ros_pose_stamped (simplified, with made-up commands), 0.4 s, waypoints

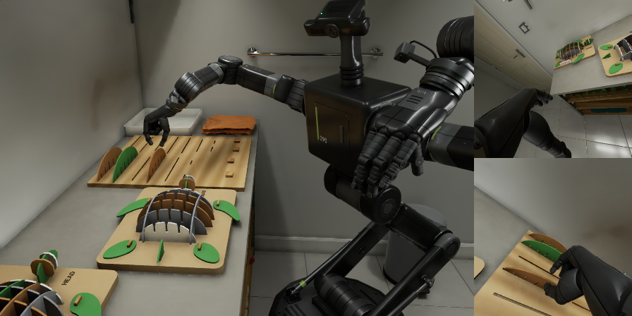R 542 -365 920, 7 -4 -100, 82 -57 8, 11, tips 15 28 124, 15 65 125, 7 43 74, -10 40 66, -21 39 60. L 377 471 1109, 0 0 -100, -100 0 0, 96, tips 15 12 123, 21 -106 124, 4 -106 125, -13 -107 122, -28 -104 102. Base. Camera 818 863 1362, -39 -84 -38, -90 43 -1
right_pose: {position: {x: 0.5418, y: -0.3655, z: 0.9201}, orientation: {x: 0.886, y: 0.462, z: 0.023, w: 0.034}}
right_gripper: {position: 0.0109}
right_thumb: {thumb_x: 0.0151, thumb_y: 0.0284, thumb_z: 0.1239}
right_index: {index_x: 0.0153, index_y: 0.0652, index_z: 0.1251}
right_middle: {middle_x: 0.0067, middle_y: 0.0433, middle_z: 0.0738}
right_ring: {ring_x: -0.0098, ring_y: 0.0400, ring_z: 0.0661}
right_little: {little_x: -0.0211, little_y: 0.0387, little_z: 0.0597}
left_pose: {position: {x: 0.3774, y: 0.4715, z: 1.1092}, orientation: {x: 0.707, y: -0.707, z: 0.000, w: 0.001}}
left_gripper: {position: 0.0960}
left_thumb: {thumb_x: 0.0150, thumb_y: 0.0120, thumb_z: 0.1231}
left_index: {index_x: 0.0211, index_y: -0.1056, index_z: 0.1242}
left_middle: {middle_x: 0.0040, middle_y: -0.1062, middle_z: 0.1253}
left_ring: {ring_x: -0.0126, ring_y: -0.1069, ring_z: 0.1215}
left_little: {little_x: -0.0282, little_y: -0.1044, little_z: 0.1022}
base: {forward: 0.0000, left: 0.0000, turn_left: 0.000}

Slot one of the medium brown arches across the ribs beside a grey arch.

right_pose: {position: {x: 0.5418, y: -0.3941, z: 0.9006}, orientation: {x: 0.886, y: 0.462, z: 0.023, w: 0.035}}
right_gripper: {position: 0.0106}
right_thumb: {thumb_x: 0.0151, thumb_y: 0.0285, thumb_z: 0.1239}
right_index: {index_x: 0.0154, index_y: 0.0656, index_z: 0.1252}
right_middle: {middle_x: 0.0067, middle_y: 0.0434, middle_z: 0.0740}
right_ring: {ring_x: -0.0099, ring_y: 0.0399, ring_z: 0.0659}
right_little: {little_x: -0.0208, little_y: 0.0386, little_z: 0.0598}
left_pose: {position: {x: 0.3774, y: 0.4712, z: 1.1093}, orientation: {x: 0.707, y: -0.707, z: 0.000, w: 0.001}}
base: {forward: 0.0001, left: 0.0001, turn_left: 0.000}
